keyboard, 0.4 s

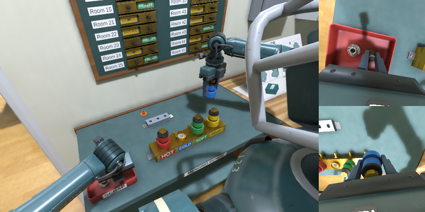R 199 395 634, -1 100 -1, 81 2 59, 53. L -181 527 332, -16 93 34, 90 0 45, 18. Base. Camera 552, -4 59 81, 100 7 0

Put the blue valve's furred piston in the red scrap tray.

R> x8 L> z15
